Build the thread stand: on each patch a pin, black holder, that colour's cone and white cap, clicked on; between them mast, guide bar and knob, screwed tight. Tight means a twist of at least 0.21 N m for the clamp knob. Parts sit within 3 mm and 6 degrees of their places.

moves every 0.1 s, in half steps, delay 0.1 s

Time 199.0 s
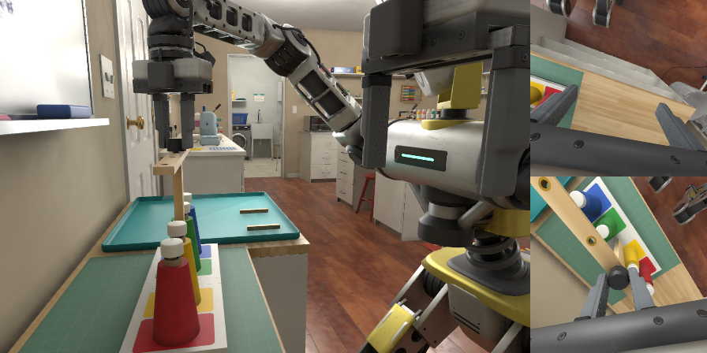C510 R466514382500600500597500476029e511466437 L531513314500600500531500405110e587485277

R500500500
R500500500500500500510
R500500500500500500509
hold
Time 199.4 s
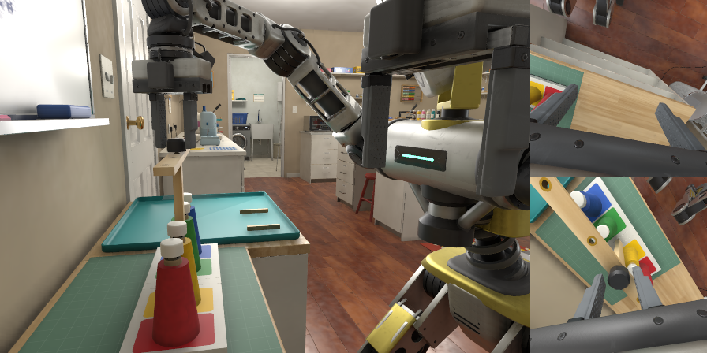C510 R465514382500600500597500476039e511466437 L531513314500600500531500405110e587485277

hold
R500500500500484500500
R500500500500450500500
R500500500500422500500
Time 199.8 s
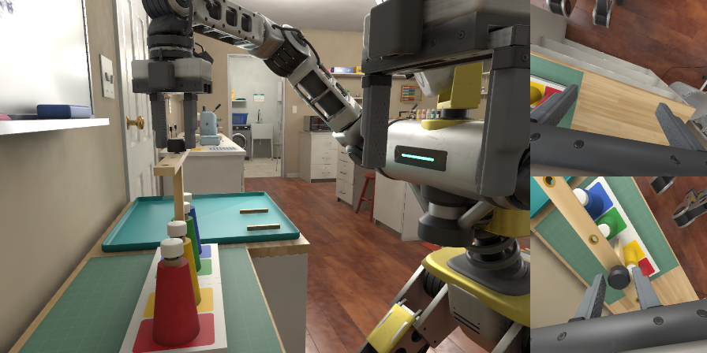C510 R466514382500600500599500485038e511467437 L531513314500600500531500405110e587485277

R500500500500406500500
R500500500500398500500
R500500500500396500500
R500500500500396500500
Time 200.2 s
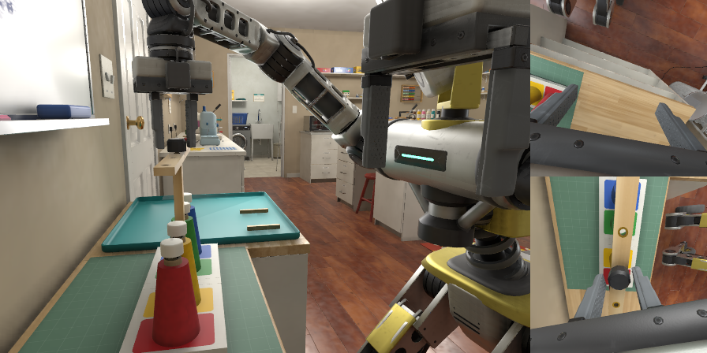C510 R466513382500600500584500554038e508469439 L531513314500600500531500405110e587485277

R500500500500396500500
R500500500500396500500
R500500500500394500500
R500500500500394500500
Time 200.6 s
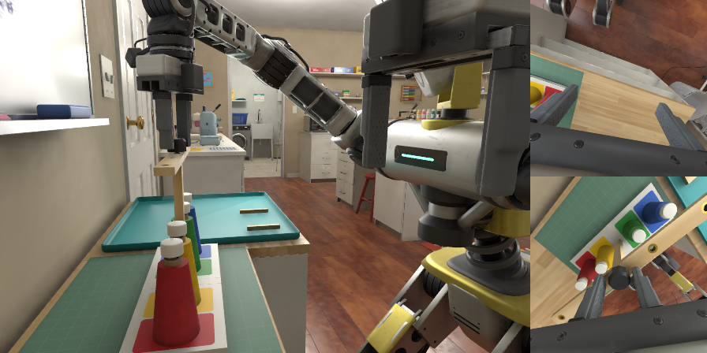C510 R466513382500600500522500598038e505473440 L531513314500600500531500405110e587485277

R500500500500396500500
R500500500500396500500
R500500500500396500500e494506504
R500502500500396500500
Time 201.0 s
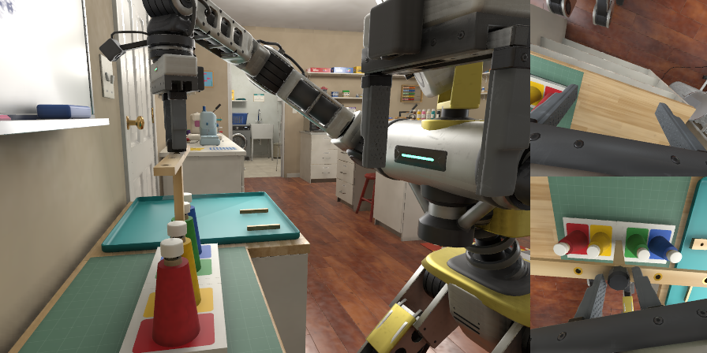C510 R466513382500600500446500584038e503476441 L531513314500600500531500405110e587485277

R500500500500396500500
R500500500500394500500
R500500500500394500500
R500502500500396500500
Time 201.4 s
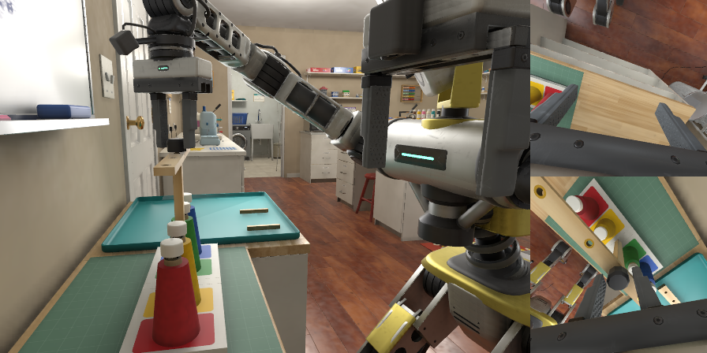C510 R466513382500600500402500521038e501478442 L531513314500600500531500405110e587485277

R500500500500396500500
R500500500500396500500
R500500500500396500500e498506500
R500500500500396500500
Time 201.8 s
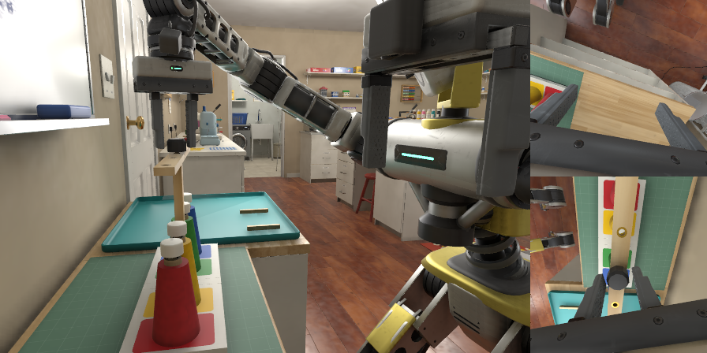C510 R466513382500600500416500446038e499481442 L531513314500600500531500405110e587485277

R500500500500394500500
R500500500500394500500e498504500
R500500500500396500500e504494500
R500500500502400500500
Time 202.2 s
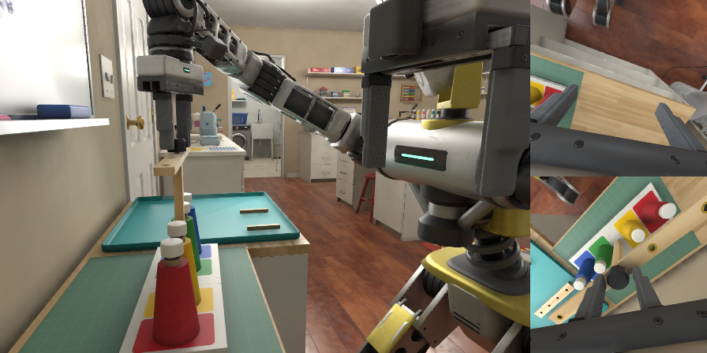C510 R466513382500600500479500402038e499482442 L531513314500600500531500405110e587485277

R500500500500408500500
R500500500500430500500
R500500500500464500500
hold
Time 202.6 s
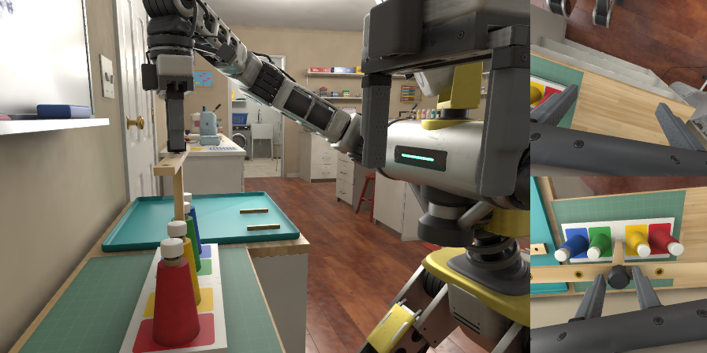C510 R466513382500600500537500407038e499483442 L531513314500600500531500405110e587485277

hold
R500500502500500500462
hold
R500500500
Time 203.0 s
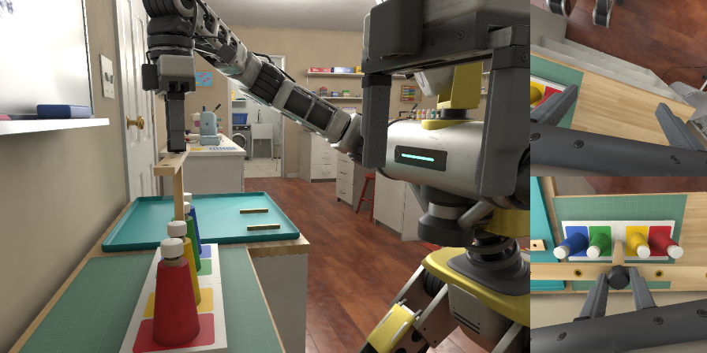C510 R466513382500600500539500408028e498483442 L531513314500600500531500405110e587485277

hold
R500500500500518500500
R500500500500552500500
R500502500500580500500
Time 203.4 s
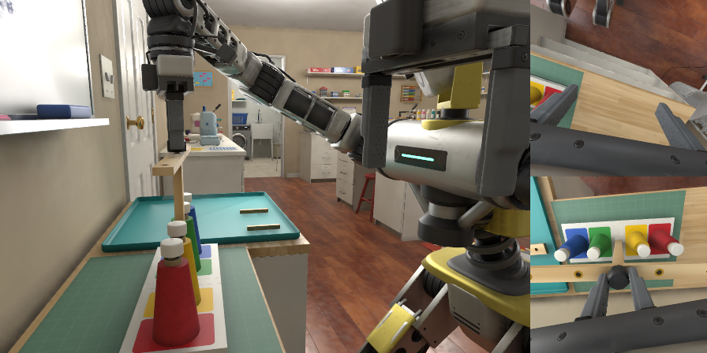C510 R466513382500600500529500404028e498483442 L531513314500600500531500405110e587485277

R500502500500598500500e506486500
R500500500500606500500
R500500500500608500500
R500500500500608500500
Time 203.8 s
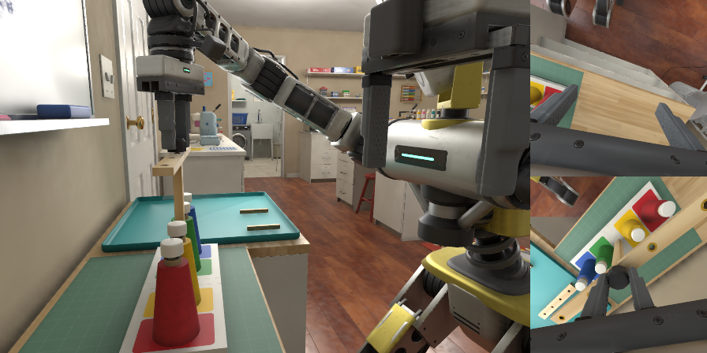C510 R466514382500600500457500410028e500480442 L531513314500600500531500405110e587485277

R500500500500610500500
R500500500500610500500e510484500
R500500500500608500500
R500500500500608500500
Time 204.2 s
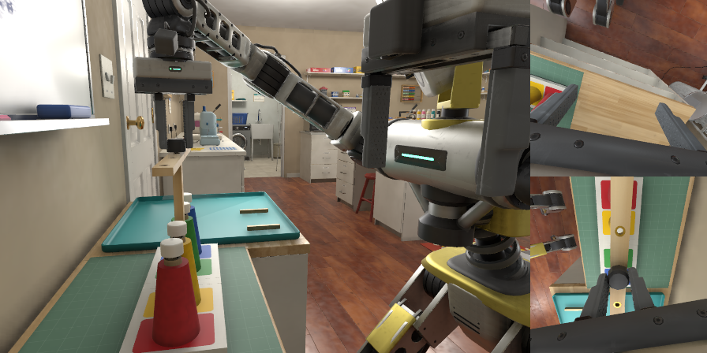C510 R466514382500600500405500469028e501478442 L531513314500600500531500405110e587485277

R500500498500608500500
R500500498500610500500
R500500500500610502500
R500500500498608502500e512482501
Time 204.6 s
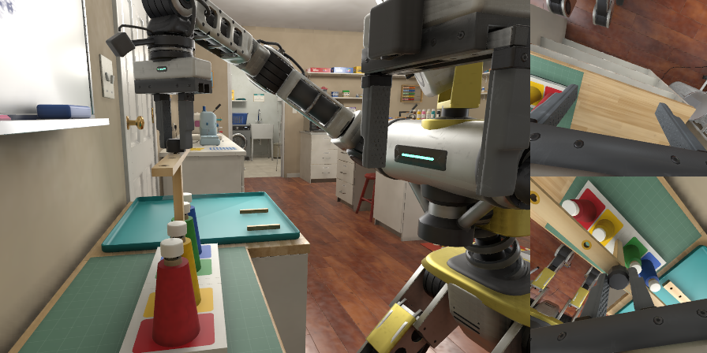C510 R466514382500600501413500548028e503476441 L531513314500600500531500405110e587485277

R498500500498608500500
R498500500500608500500
R500500500500610502500
R500500500500610502500
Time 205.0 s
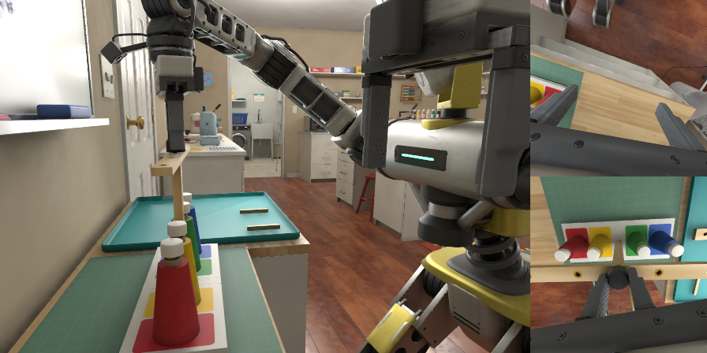C510 R466514382500600500475500597028e505473441 L531513314500600500531500405110e587485277

R498500500500608500500e514482493
R498500500500608500500
R500500500500608502500
R500500500500608502500
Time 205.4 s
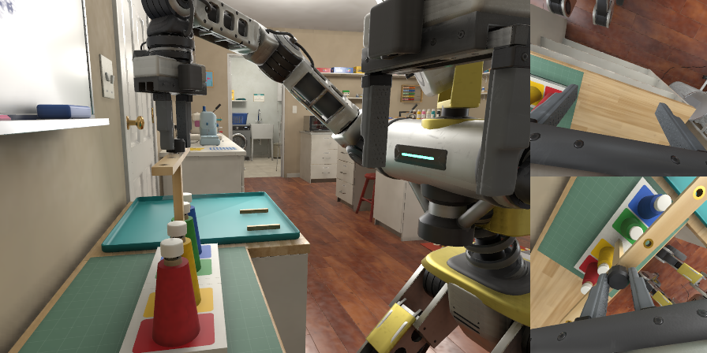C510 R466514382500600500553500585028e508469439 L531513314500600500531500405110e587485277

R498500500500610500500e506496496
R498500498500610500500
R500500500500608502500
R500500500500604502500
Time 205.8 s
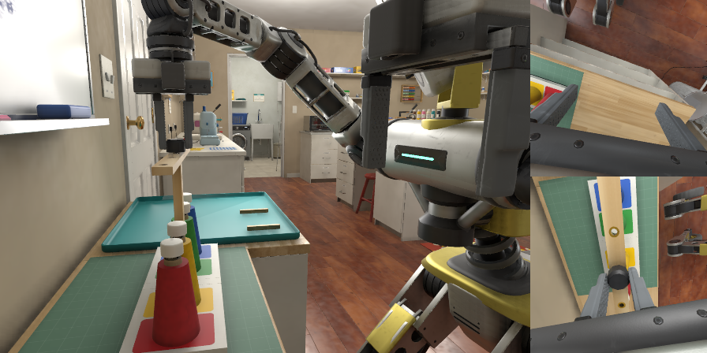C510 R466514382500600500598500519028e510468438 L531513314500600500531500405110e587485277

R500500500500596500500
R498500500500574500500
R500500500500536502500
R500500500500510500500
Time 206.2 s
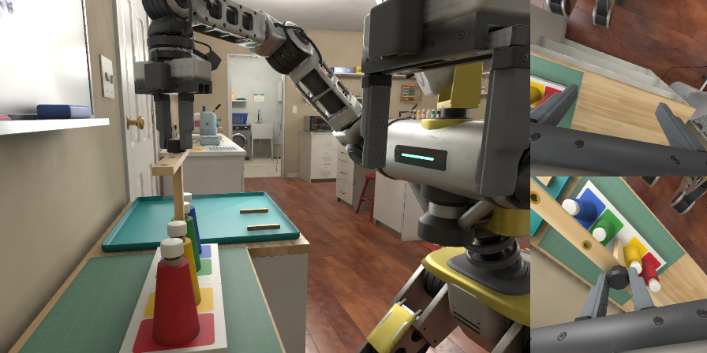C510 R466514382500600500591500458028e512465437 L531513314500600500531500405110e587485277

hold
hold
R500500500500500502510
hold
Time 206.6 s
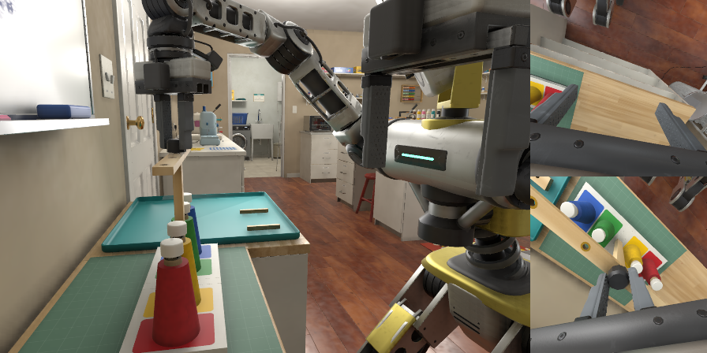C510 R466514382500600500590500457028e512465436 L531513314500600500531500405110e587485277

hold
hold
R500500500500496500500
R500498500500470500500
R500498500500434500500
